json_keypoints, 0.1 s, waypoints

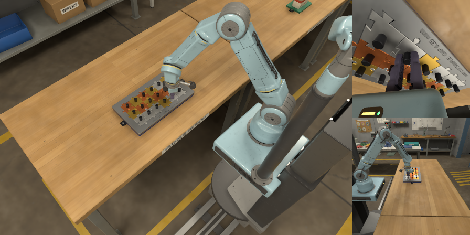R 466 200 36, 0 0 -100, -82 58 0, 13. Base. Camera -117 735 1060, 39 -38 -84, -68 -73 1
{"arm": {"points": [466.1, 199.9, 155.9, 479.7, 190.5, 35.9, 452.6, 209.6, 35.9]}, "base": [0.0, 0.0, 0.000]}

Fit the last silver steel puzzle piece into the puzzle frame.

{"arm": {"points": [466.3, 199.7, 156.8, 485.1, 186.9, 36.7, 447.1, 213.3, 36.9]}, "base": [0.0, -0.5, 0.000]}
